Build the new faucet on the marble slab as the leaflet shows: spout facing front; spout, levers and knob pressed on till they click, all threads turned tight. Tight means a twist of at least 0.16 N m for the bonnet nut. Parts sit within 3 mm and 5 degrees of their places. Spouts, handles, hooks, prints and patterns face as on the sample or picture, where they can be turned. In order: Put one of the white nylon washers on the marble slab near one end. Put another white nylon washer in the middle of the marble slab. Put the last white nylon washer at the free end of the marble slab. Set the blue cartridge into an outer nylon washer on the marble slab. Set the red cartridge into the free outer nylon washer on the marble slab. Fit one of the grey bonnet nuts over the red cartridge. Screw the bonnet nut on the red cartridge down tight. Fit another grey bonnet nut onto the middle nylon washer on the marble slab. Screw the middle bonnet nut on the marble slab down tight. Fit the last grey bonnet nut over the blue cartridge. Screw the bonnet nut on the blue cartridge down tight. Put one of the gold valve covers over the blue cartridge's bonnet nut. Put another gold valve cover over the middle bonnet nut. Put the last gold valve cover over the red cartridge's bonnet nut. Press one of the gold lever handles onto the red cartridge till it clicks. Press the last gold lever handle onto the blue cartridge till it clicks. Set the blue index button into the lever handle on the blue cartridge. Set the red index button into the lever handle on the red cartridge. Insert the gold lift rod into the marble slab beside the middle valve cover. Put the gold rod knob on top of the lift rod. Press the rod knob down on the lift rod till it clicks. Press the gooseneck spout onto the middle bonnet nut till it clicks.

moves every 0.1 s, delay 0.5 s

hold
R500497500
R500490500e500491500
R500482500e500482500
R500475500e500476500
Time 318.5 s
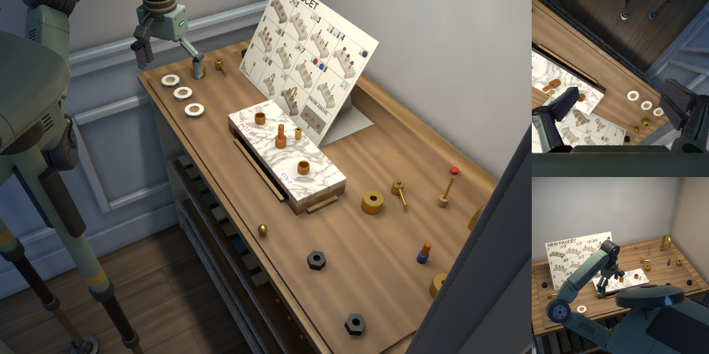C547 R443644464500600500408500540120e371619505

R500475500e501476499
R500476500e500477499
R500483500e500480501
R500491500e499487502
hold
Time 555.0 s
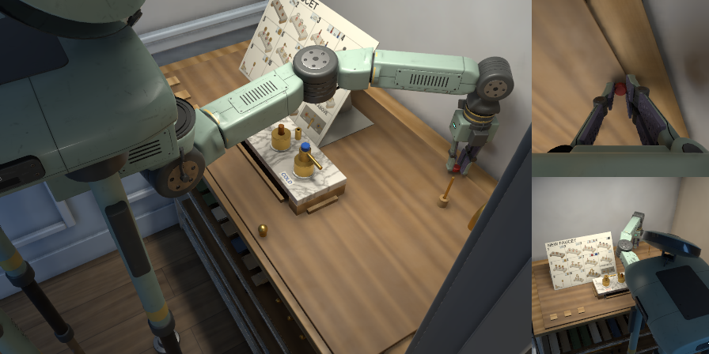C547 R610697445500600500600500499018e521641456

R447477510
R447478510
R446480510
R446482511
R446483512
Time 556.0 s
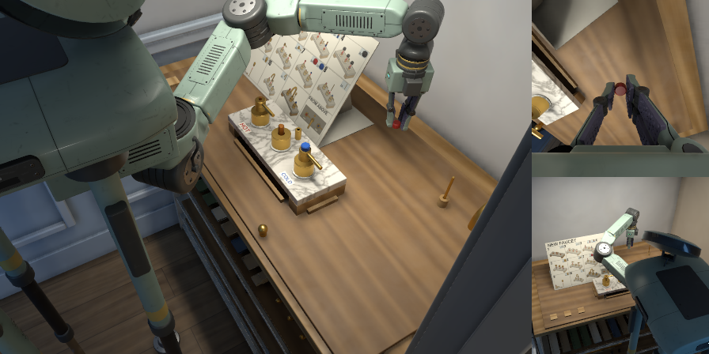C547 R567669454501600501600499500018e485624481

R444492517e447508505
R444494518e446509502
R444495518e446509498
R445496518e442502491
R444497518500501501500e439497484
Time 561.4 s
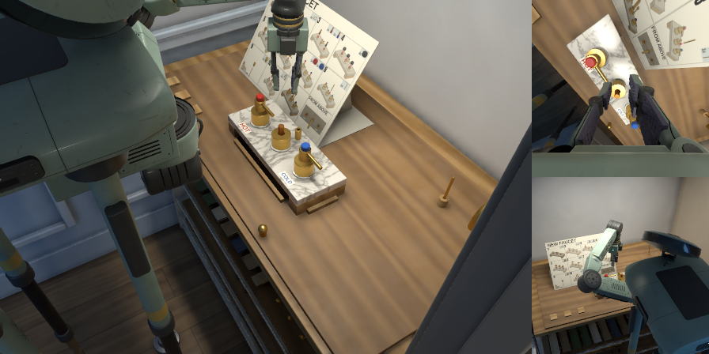C547 R508655468500600500600500500028e423618484

R549504473e553497491
R550504472e552495486
R550504472e554506487
R550504473e557514486
R550505473e553512482
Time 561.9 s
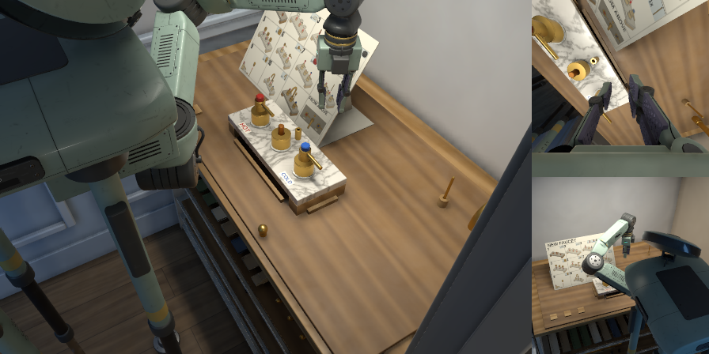C547 R534657453499600500600501500028e452615487

R551505472
R550505473
R549505473
R549507473
R547511475
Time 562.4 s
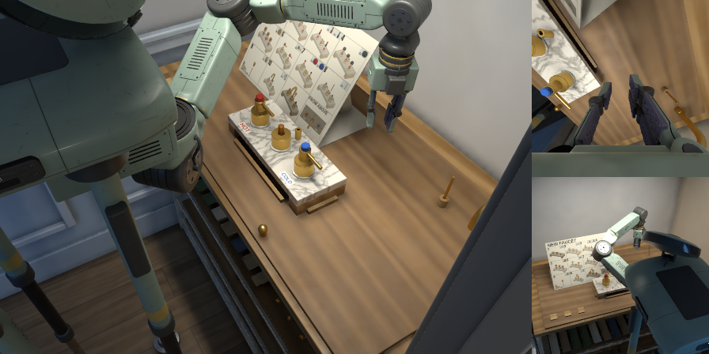C547 R558659439499600500600501500028e481617480

R539519480
R528525486
R515523493
R506517498
R501508501
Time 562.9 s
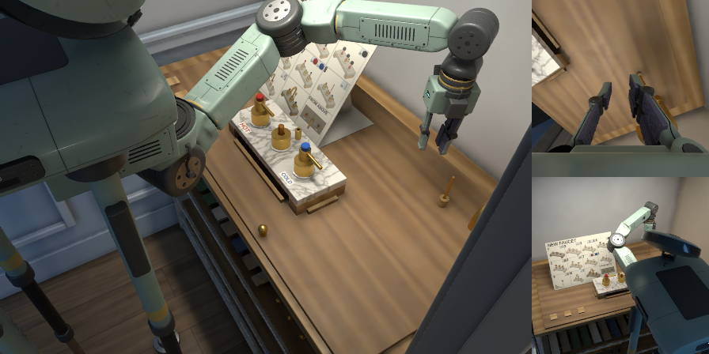C547 R584662424499600500600501500028e506619464

R500504501
hold
hold
hold
R500505501
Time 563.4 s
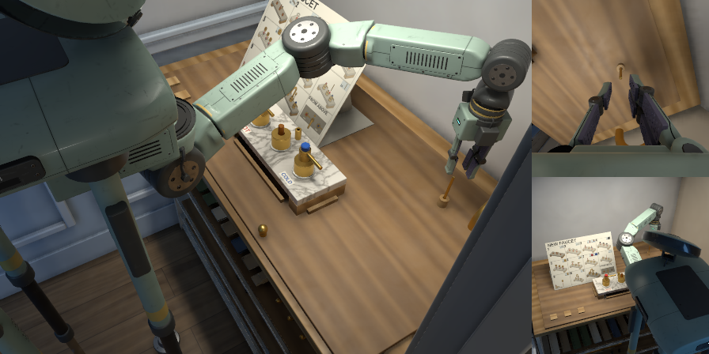C547 R596672417499600500600501500028e516625455

R500513501
R500523501
R500528500
R500525500
R500519500
R500509500
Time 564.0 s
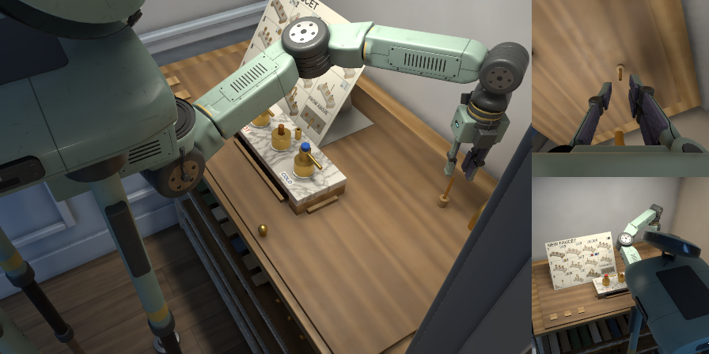C547 R596673417500600500600500500028e516625456

hold
R500500500
R500500500500500500472
hold
hold
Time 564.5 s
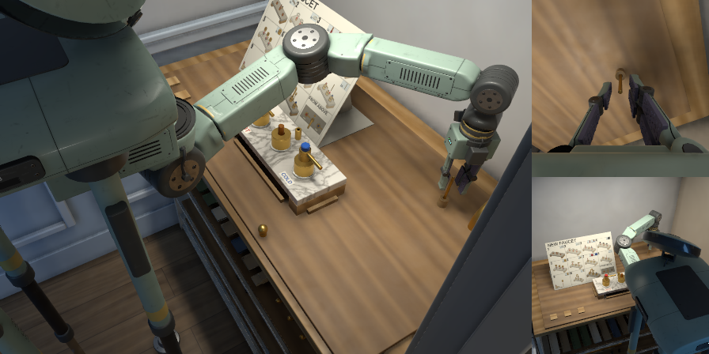C547 R596684417500600500600500500028e516630458

hold
hold
hold
hold
hold
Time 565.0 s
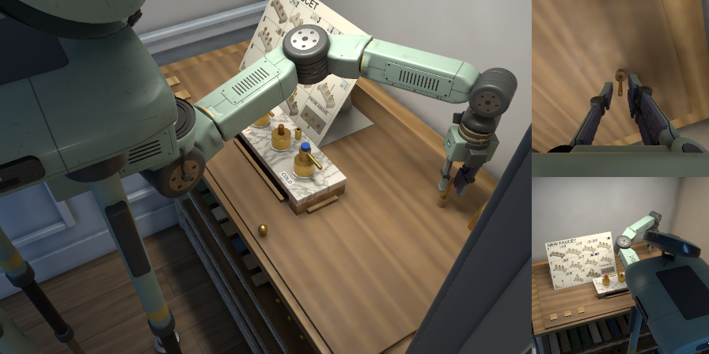C547 R596686417500600500600500500021e516631458

hold
hold
hold
hold
R500495500
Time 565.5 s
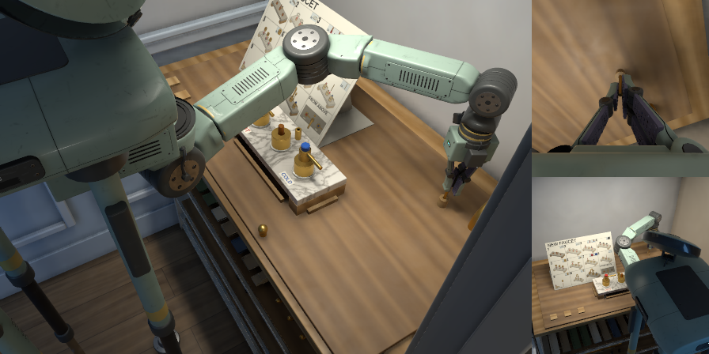C547 R596686417500600500600500500005e516631458

R500488500
R500476500
R499466501
R491460504
R481461509
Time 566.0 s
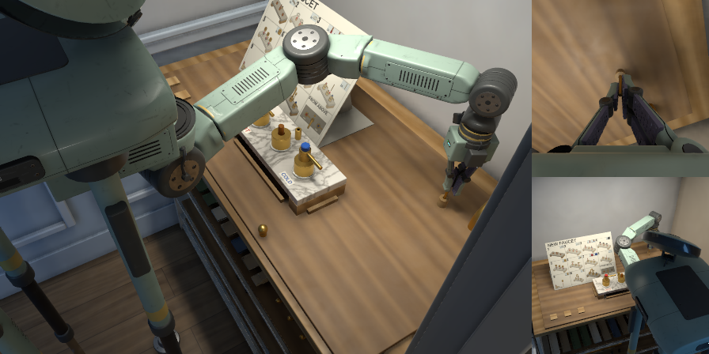C547 R596686417500600500600500500004e516631458

R468470517e474486522
R458480522
R453489524
R451493524
R451494525
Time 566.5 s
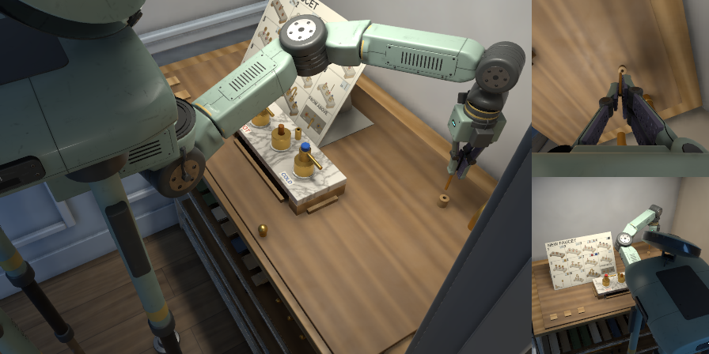C547 R594671418500600500600500500004e514625457

R450495525
R449494526
R449494525e451503523
R449494526
R449495526
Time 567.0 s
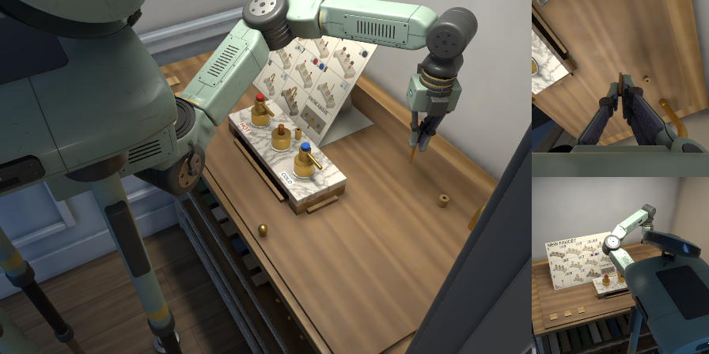C547 R572662430501600500600499500004e497619472

R451494525
R449494525
R451495524
R452497524e450514507
R457502522
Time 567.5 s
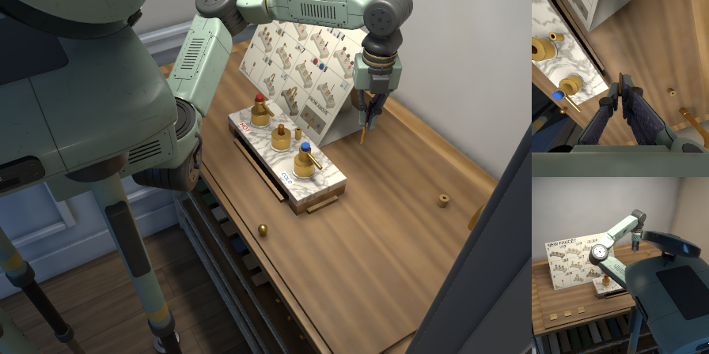C547 R547659443501600500600499500004e472618484

R465508518e460510500
R479512511e470500496
R491511505e484494495
R498508501e492496498
hold
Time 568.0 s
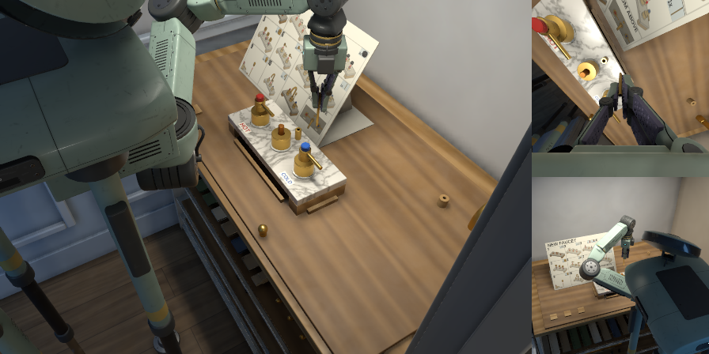C547 R522657456501600500600499500004e445622490

hold
hold
R500500500
hold
hold
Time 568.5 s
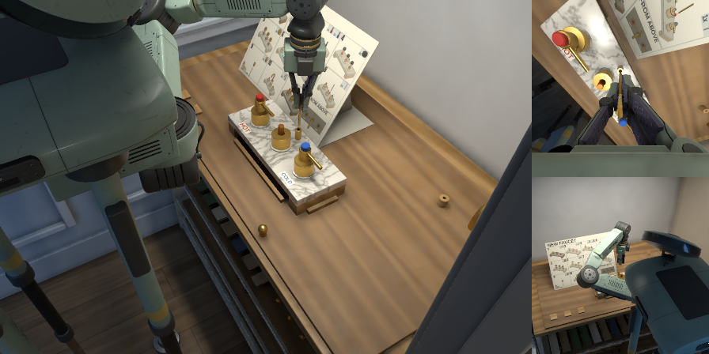C547 R514662459500600500600500500004e432623489

R500504501
R500508502
R500512501
R500514500
R500516500
R500516500
R500513500
R500510500
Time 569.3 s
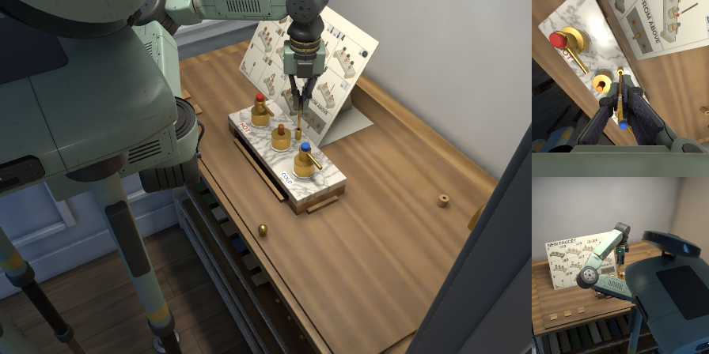C547 R514664460500600500600500500004e432624489

R500505500
hold
hold
R500500500500500500518
hold
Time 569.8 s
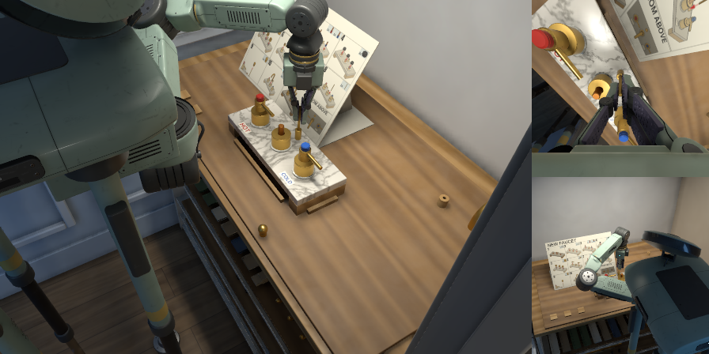C547 R514671460500600500600500500004e431627490

hold
hold
hold
hold
hold
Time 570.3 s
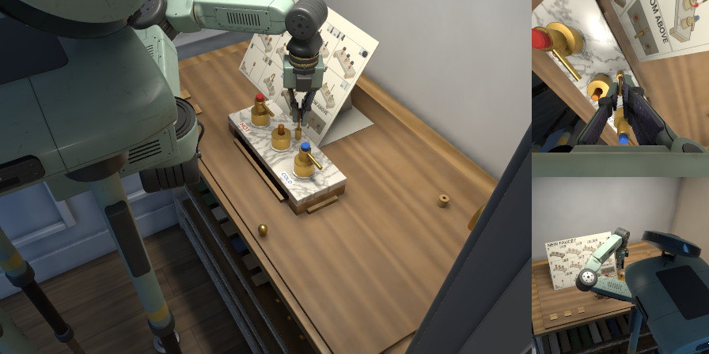C547 R514672460500600500600500500009e431628490

hold
R500495500
R500489500
R500479499500498500500
R502472496500495500500
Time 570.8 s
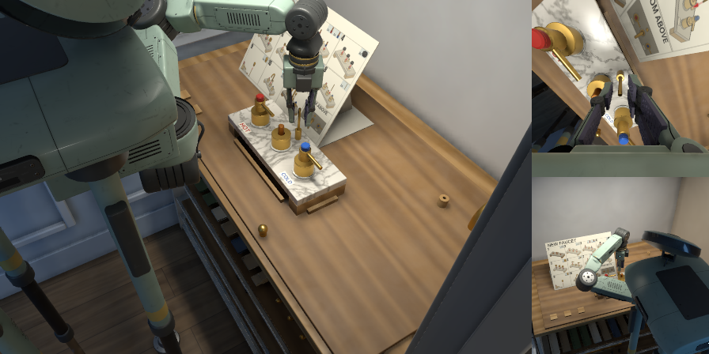C547 R514672460500600500600500500024e431628490

R507472486
R513477475
R517484470500502500500
R518489471500504500500e529488498
R514494479
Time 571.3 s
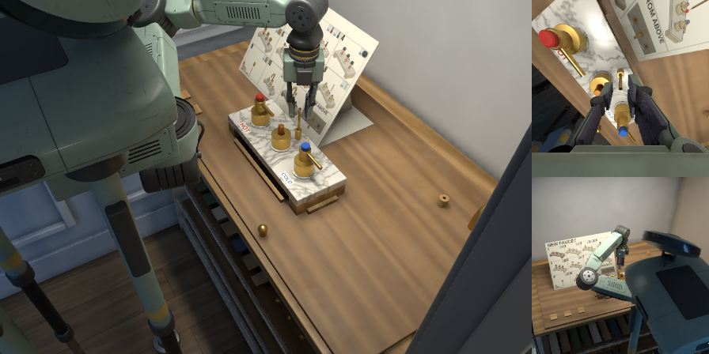C547 R514666460500600500600500502024e431625490

R510497486499502500500
R504499494
hold
hold
R500500500 B499500500
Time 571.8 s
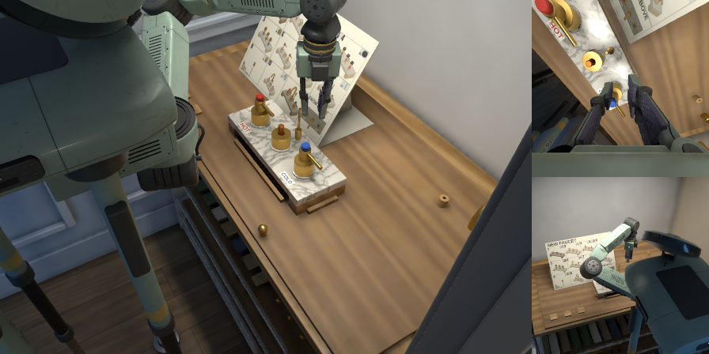C547 R521657447500600501600500501024e441616487

B491500500
B477500500
B461500500
B448500500
B442499500
B442499500
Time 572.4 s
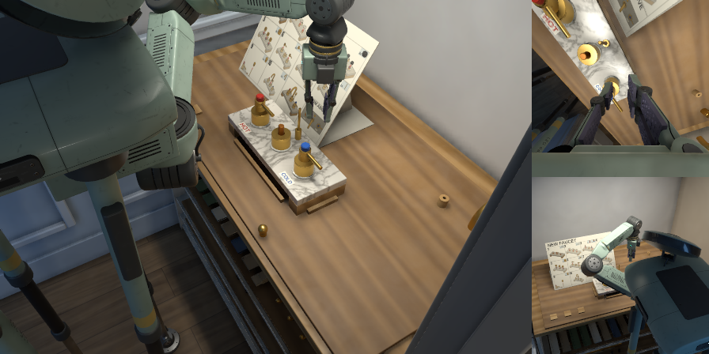C547 R523656445500600500600500500024e445615487

B448499500
B459500500
B475500500
hold
hold
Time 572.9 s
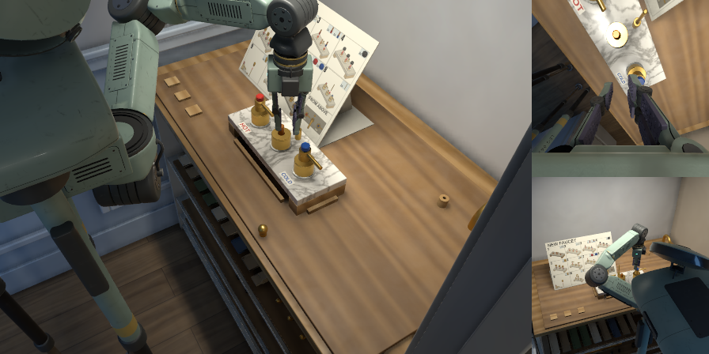C547 R503656433500600500600500500024e428615477

hold
hold
hold
hold
hold
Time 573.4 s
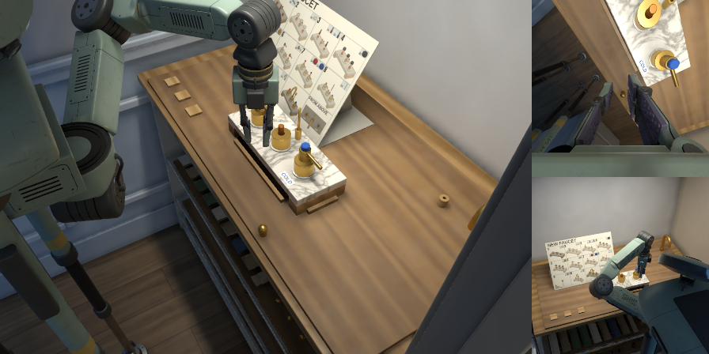C547 R490656426500600500600500500024e412615468

R500503496
R501508490500500500518
R502515481
R502522473e518509504
R503529465e528516507
R503534461e532512503
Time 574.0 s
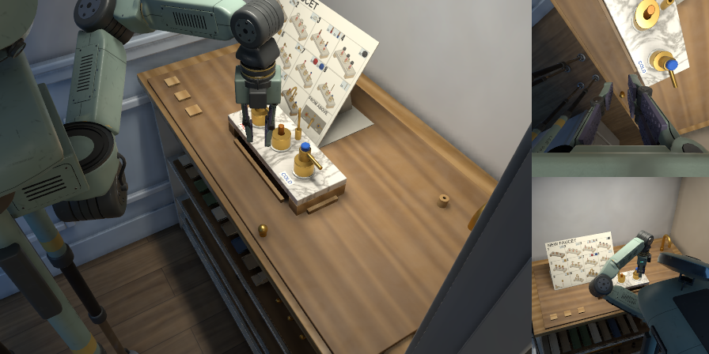C547 R491656426500600500600500500024e413615468

R503537459e532507500
R502539460e538518501
R502538472e533523502
R502537483e521519503
R501527492e509510502
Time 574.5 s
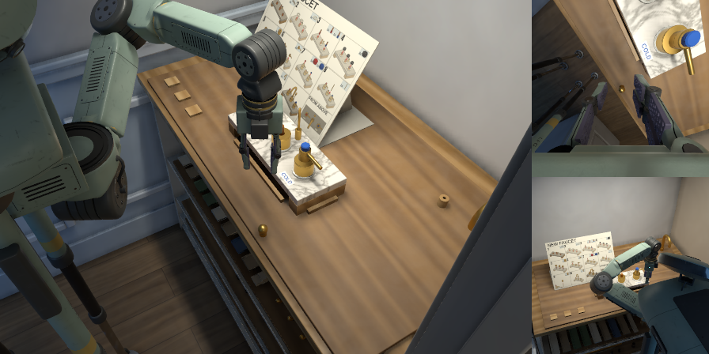C547 R491667414500600500600500500042e420618469

R500517497e504507501
R500508499
R500503501
hold
hold
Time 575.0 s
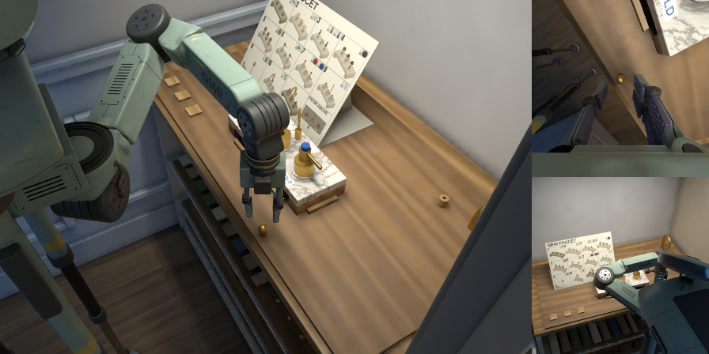C547 R492686399499600500600501500042e436625470

hold
hold
hold
R500504499
R500509499
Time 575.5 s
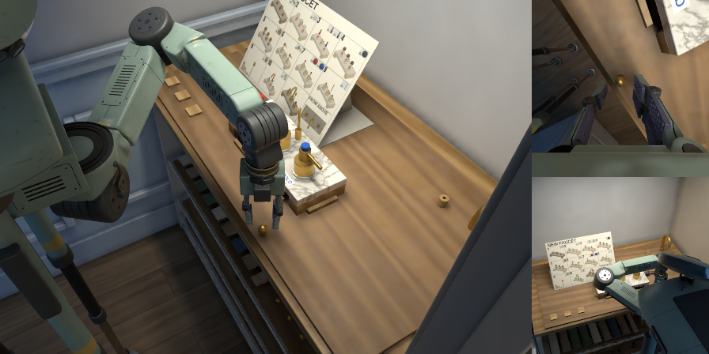C547 R492689398500600500600500500042e437627470

R500516500
R501521500
R500519500
R500514500
R500506500
hold
R500500500
R500500500501500500460
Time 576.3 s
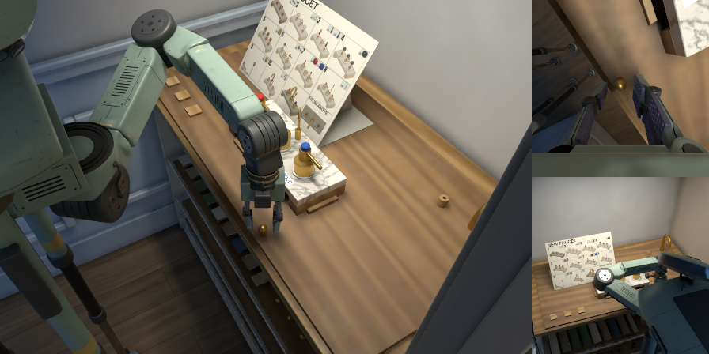C547 R492695398500600500600500500042e438629470

R500500500500500500460
R500500500500501500460
hold
hold
hold
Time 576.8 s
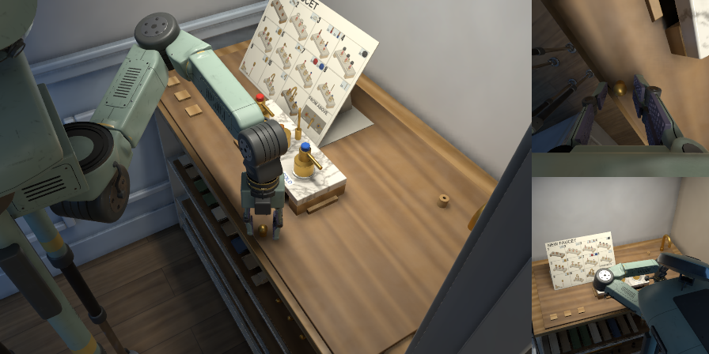C547 R492698398500600500600500500042e439630471

hold
hold
hold
hold
hold
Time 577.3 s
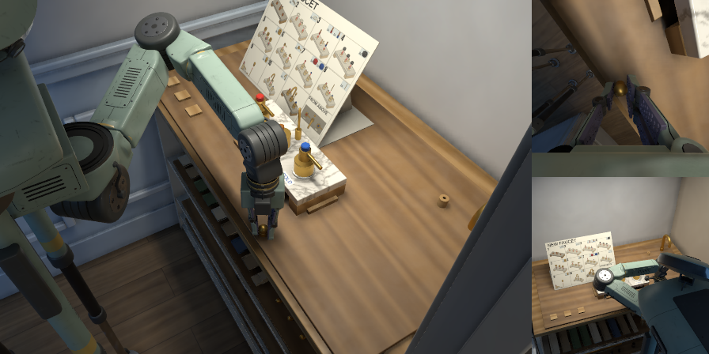C547 R492698398500600500600500499020e439630470

hold
R500495500
R500488501
R501477503
R502468507500499500500e491492500
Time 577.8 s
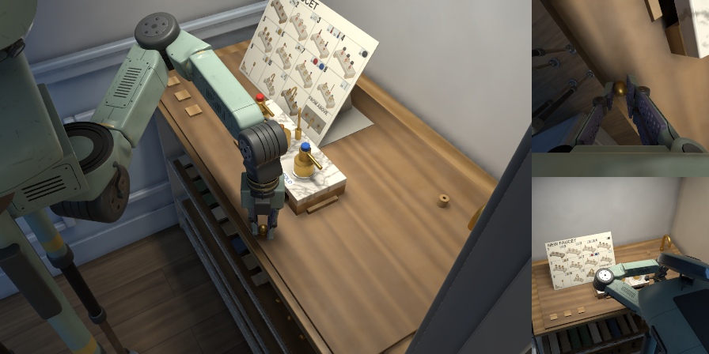C547 R492699398500600500600500499019e439630470

R505461518
R508460528
R511464537
R512468542
R513472545
R514473546
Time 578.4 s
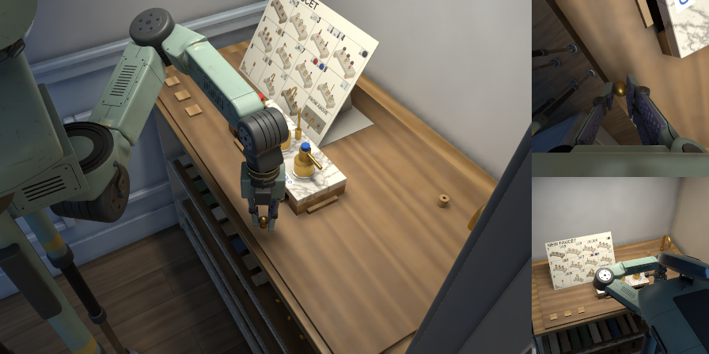C547 R493690399500600500600500499019e437627470

R515474546e493500501
R515475546
R516475546
R517475547
R518477546
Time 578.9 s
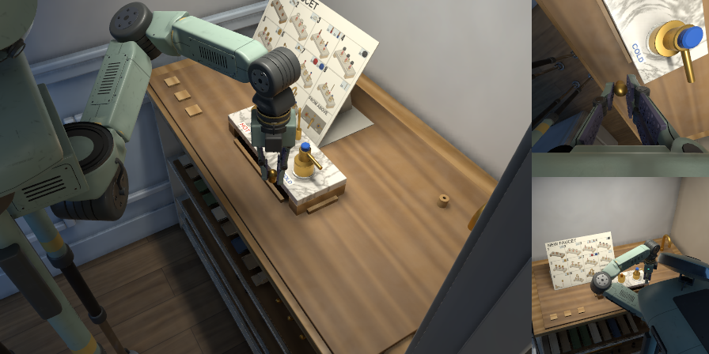C547 R498672418500600499600500500019e427625471

R517479545
R516485541
R513493533
R509501521
R505506511
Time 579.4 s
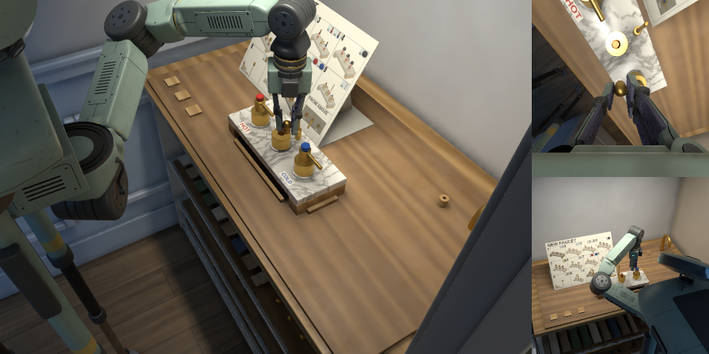C547 R507659442499600499600501500019e425624471

R502506504
R501503501
hold
hold
hold
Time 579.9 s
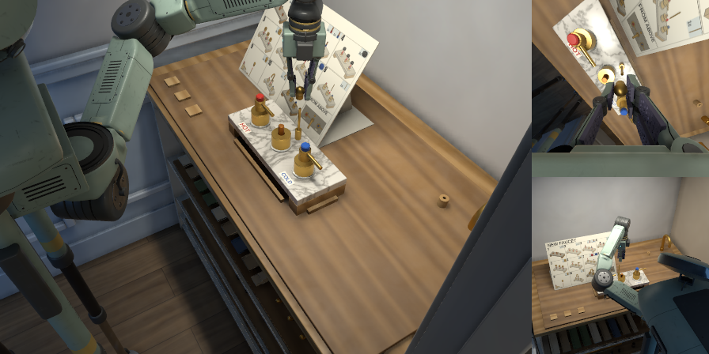C547 R514653460499600499600501500019e430622470

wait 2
R499506500
R499511500
R499517501
R500518501
R500518500e494501501
R500514500e494497500
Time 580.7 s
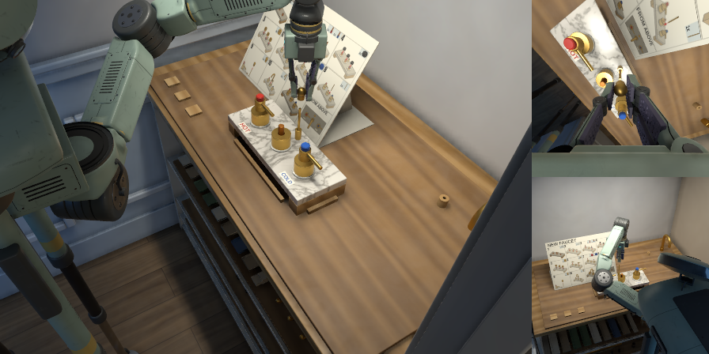C547 R514654461500600500600500500019e430623470

R500508499500501499500e495497500
Re497499500
hold
hold
R500502500500500501512
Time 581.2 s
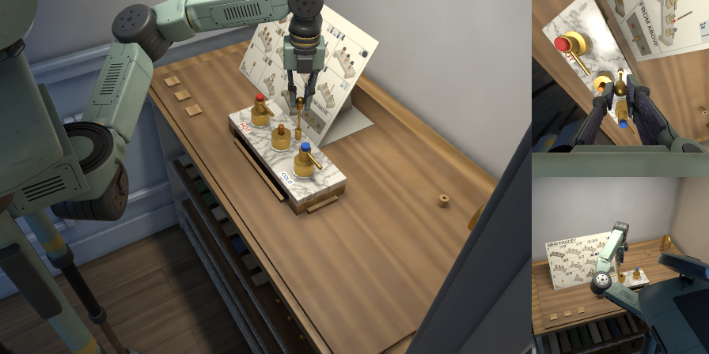C547 R514662461500600500600500500019e428626471

hold
hold
hold
hold
hold
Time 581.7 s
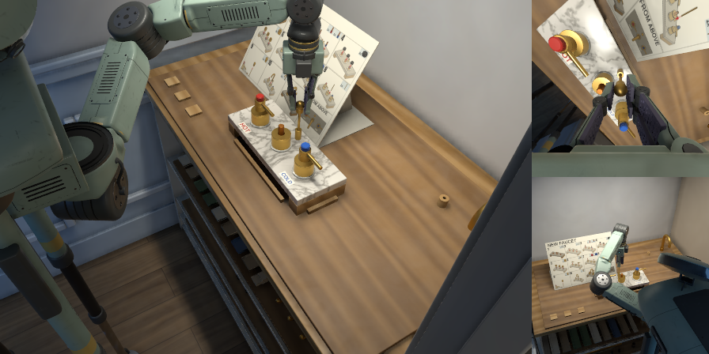C547 R514664461501600500600499499019e427624471

R500493501
R500486501
R500482500
R500484499
R500491500
hold
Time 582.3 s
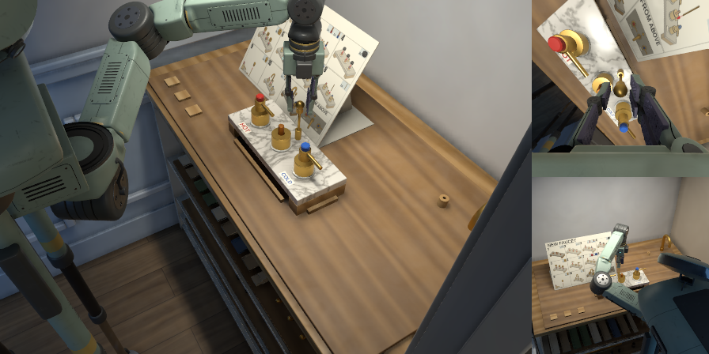C547 R514664461500600500600500499031e427625471

R500500500
R500500500500500500469
hold
hold
hold
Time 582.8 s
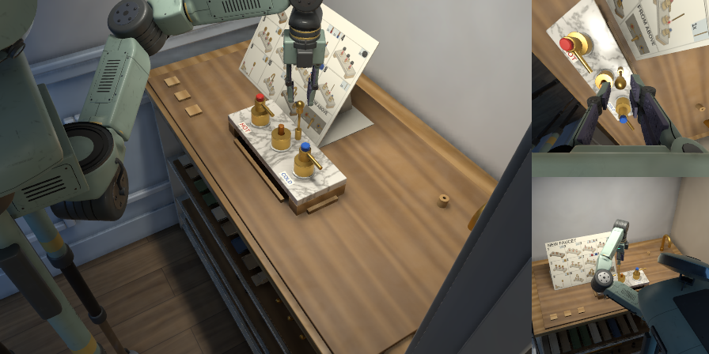C547 R514657461500600500600500499031e428621470

hold
hold
hold
hold
hold
R500503500
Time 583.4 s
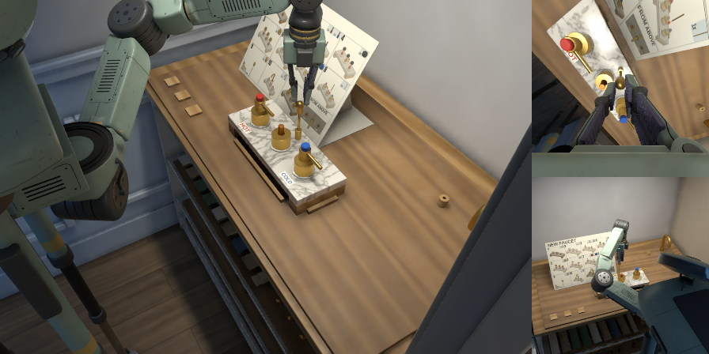C547 R514657461500600500600500499010e428621470

R500507500
R500511500
R500513500
R500515501
R500517501
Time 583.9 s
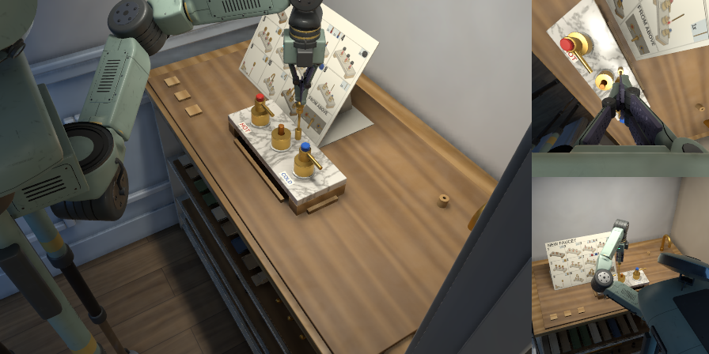C547 R514657461500600500600500499000e428621470

R500517501
hold
hold
R500512501
R500505501
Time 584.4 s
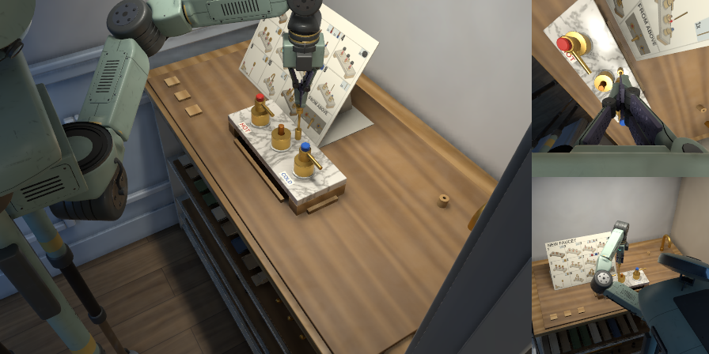C547 R514660461501600501600499499000e427622470

R500495500
R501485498
R507482489
R513488478
R518500470
R519505469
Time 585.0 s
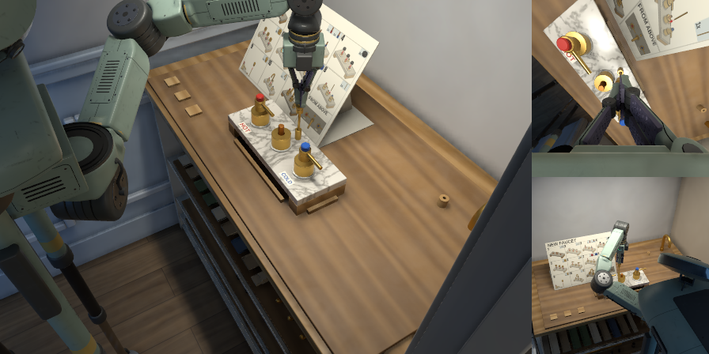C547 R514659461500600500600500499000e427622470

R515505475
R509504484
R504502492
R501501497
hold
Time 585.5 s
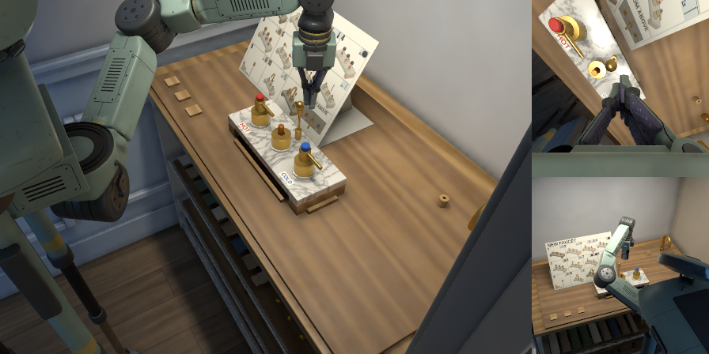C547 R519655452500600500600500499000e433618468

hold
B501499500
B507495500
B516488500
B528478500
B538470500
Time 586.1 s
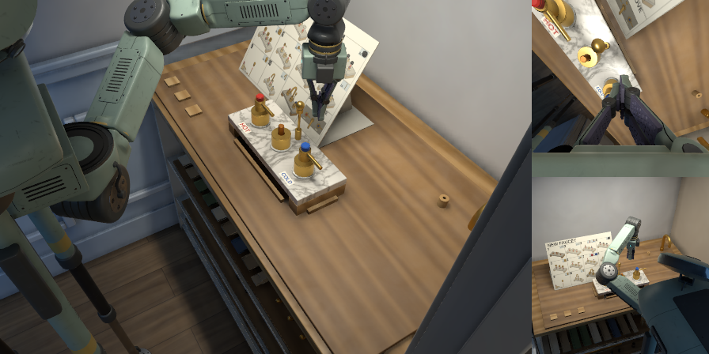C547 R523656446500600500600500499000e438618466

B546464500
B549461500
B548462500
B545464500
B538470500
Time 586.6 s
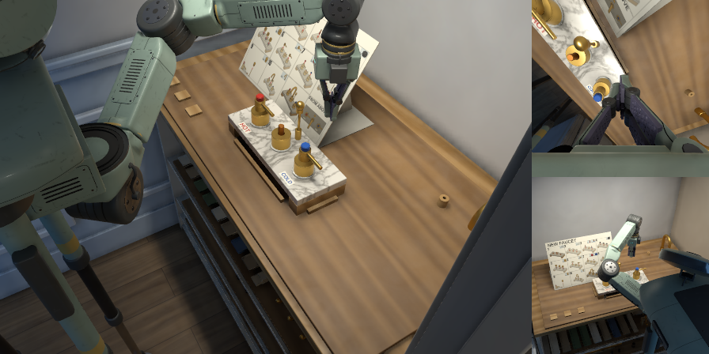C547 R532656445500600500600500499000e444618465

B528478500
B517487500
hold
hold
hold
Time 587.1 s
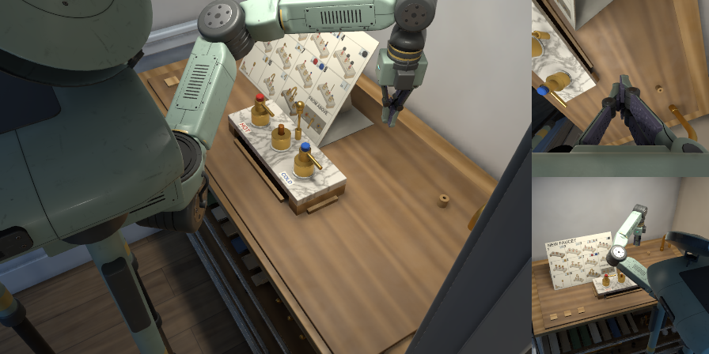C547 R562657440500600500600500499000e475618461

hold
hold
hold
hold
R504499496500503500500
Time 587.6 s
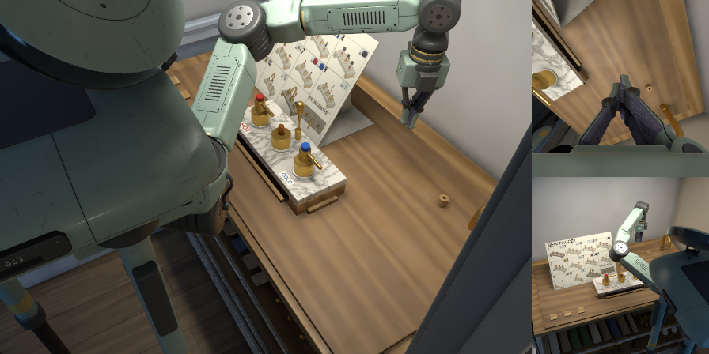C547 R569656439500600500600500499000e485618459

R509498492500506500540
R517497484500510500540
R524496477500515500540
R532494469500519500537
R536493465500522500500
R539492462500523499500
